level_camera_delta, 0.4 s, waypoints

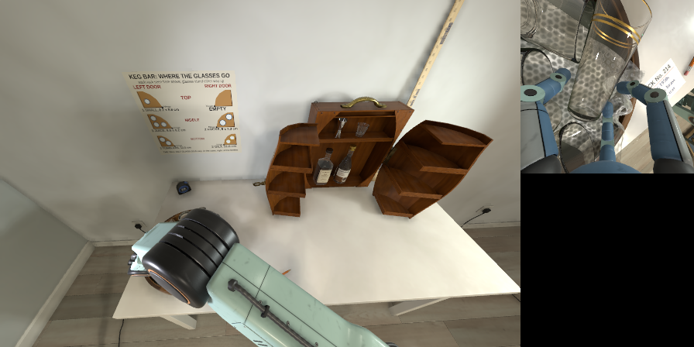R -222 736 257, 39 89 25, 52 1 -85, 59, tips 0 -66 147, 21 12 147, -19 12 146. Base. Head -3 43. Camera 784, 0 68 73, 100 0 0

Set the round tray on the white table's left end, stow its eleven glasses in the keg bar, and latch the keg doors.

R486466492500505503502t500499500i500501500m498500500 B500500500
